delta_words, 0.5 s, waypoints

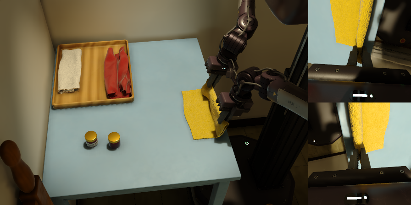R 224 969 943, -28 96 -3, -95 -28 -11, 6. L 245 968 763, -27 96 -4, 95 27 16, 10. Base. Camera 1039, 0 75 66, 100 0 0

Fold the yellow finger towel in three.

R left 27 up 5 near 3 tipaway 2 tipright 15 close 3 L left 25 up 3 near 4 tipaway 2 cw 2 tipright 15 close 2 B501499500
